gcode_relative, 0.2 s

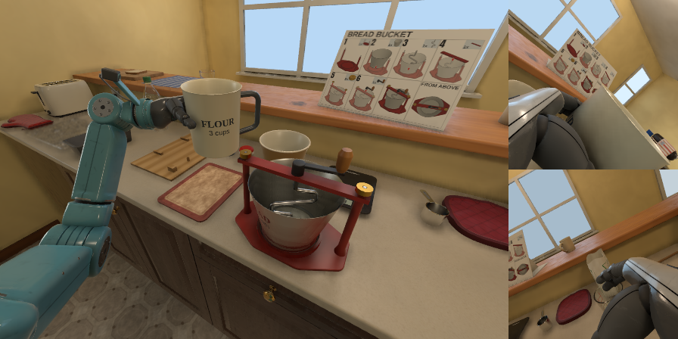R 361 -570 262, 49 79 -37, 85 -52 0, 96, tips 15 -18 119, 21 112 120, 4 113 122. L 498 273 319, -20 -98 -3, -98 20 1, 96, tips 11 11 123, 22 -108 123, 3 -105 125. Base. Head 23 34. Camera 161 36 454, 76 33 -56, 40 -92 0

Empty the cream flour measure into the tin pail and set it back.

T1 G91 G1 X0.0 Y0.0 Z0.0 A0.0 B0.0 C0.0 S95.9
T2 G91 G1 X-29.1 Y-22.0 Z-3.6 A-0.3 B2.5 C-7.7 S87.2
